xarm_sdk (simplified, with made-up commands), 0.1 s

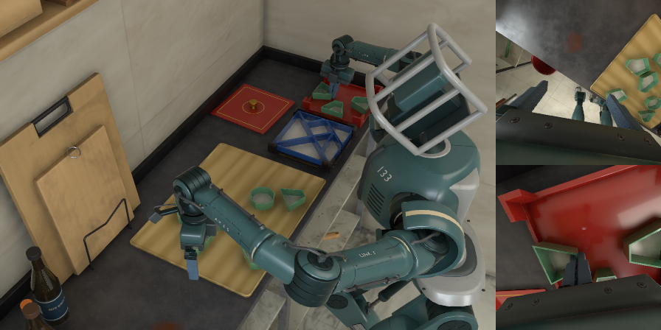R 216 -750 32, 8 -4 -100, -92 39 -9, 2. L 522 246 271, 0 0 -100, 0 -100 0, 110. Base. Camera 311 1091 1301, 9 -74 -66, -99 -12 0
right.set_servo_cartesian([216.2, -750.2, 32.2, -174.8, 0.0, -112.9])
right.set_gripper_position(17)
left.set_servo_cartesian([522.5, 246.2, 270.6, -180.0, 0.0, 0.0])
left.set_gripper_position(850)
base.move(0.0, 0.0, 0.0)

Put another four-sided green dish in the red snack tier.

right.set_servo_cartesian([216.7, -750.1, 30.1, -174.6, 0.0, -112.9])
right.set_gripper_position(1)
left.set_servo_cartesian([522.5, 246.2, 271.2, -180.0, 0.0, 0.0])
base.move(0.0, 0.1, 0.0)
